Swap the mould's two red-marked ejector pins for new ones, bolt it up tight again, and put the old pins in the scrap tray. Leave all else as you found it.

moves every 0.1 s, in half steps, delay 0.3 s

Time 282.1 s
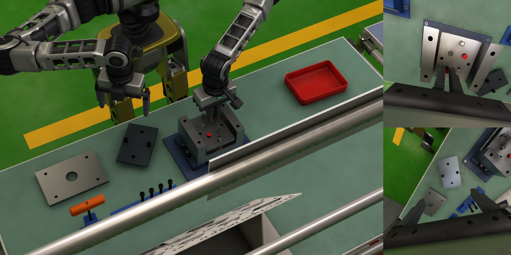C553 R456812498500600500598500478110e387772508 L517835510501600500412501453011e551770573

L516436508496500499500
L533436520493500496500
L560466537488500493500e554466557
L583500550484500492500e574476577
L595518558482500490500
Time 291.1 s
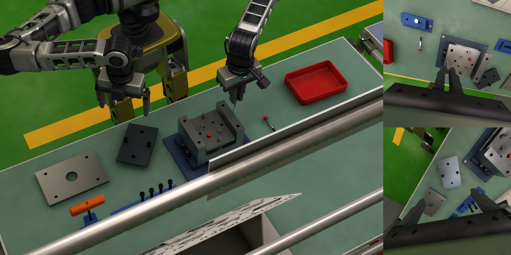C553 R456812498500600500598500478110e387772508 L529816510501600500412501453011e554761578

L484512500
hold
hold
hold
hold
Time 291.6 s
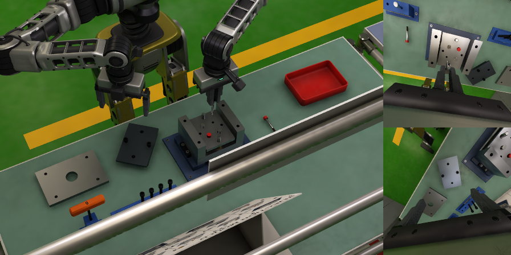C553 R456812498500600500598500478110e387772508 L516818510500600501412500453011e548761574

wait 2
L500502500
L500506500
L502510501
L503512500
L503512500
L501512498
L501512498
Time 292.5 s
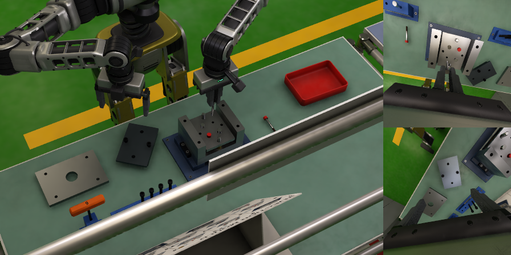C553 R456812498500600500598500478110e387772508 L516819510500600501412500453011e549762574

L503512500
L503512500e499496502
L502510501e499496502
L500510500
L500512500
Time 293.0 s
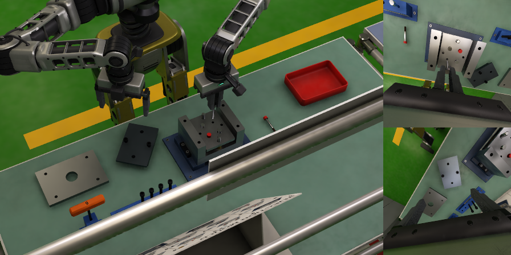C553 R456812498500600500598500478110e387772508 L517822510499600501412500453011e549764574

L501512498
L500510500
L500510500498500499500
L500510500
L500510500
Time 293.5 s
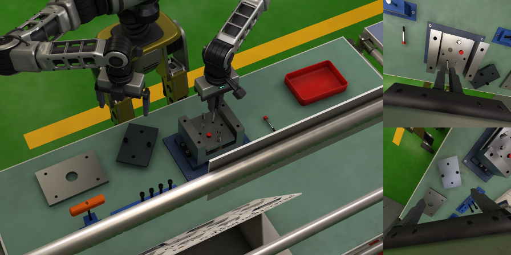C553 R456812498500600500598500478110e387772508 L517825510500600501412500453011e549764574

L500508500
hold
L500502500
hold
hold
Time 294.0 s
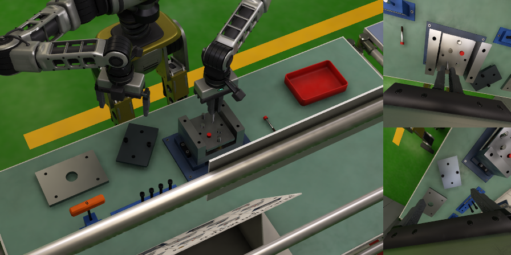C553 R456812498500600500598500478110e387772508 L517828510500600500412500453011e550765574

L500510500
L500520500
L500524500
L500520500
L499518502
L499520502
L500522500
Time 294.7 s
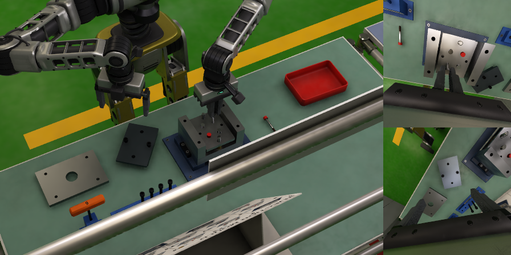C553 R456812498500600500598500478110e387772508 L517831510500600500412500453011e550767573

L500526500
L500526500
L500522500
L500514500
hold
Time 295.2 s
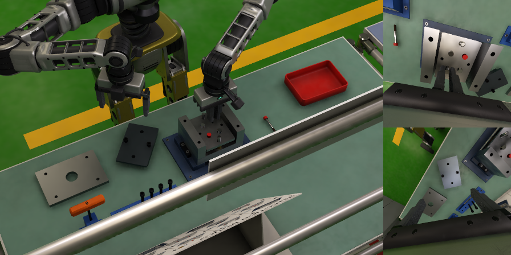C553 R456812498500600500598500478110e387772508 L517837510500600500412500453011e550770573

hold
hold
L500498500500500500511
hold
hold
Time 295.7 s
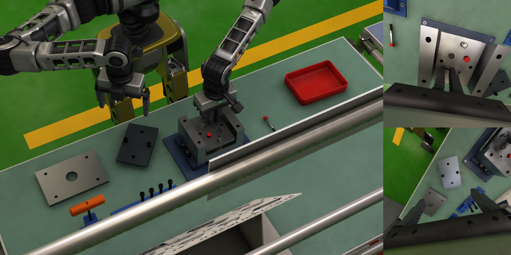C553 R456812498500600500598500478110e387772508 L517840510500600500412500453011e550771572

L500500500
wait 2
L500480497
L498462490
L491460467
L486472447
L483486445
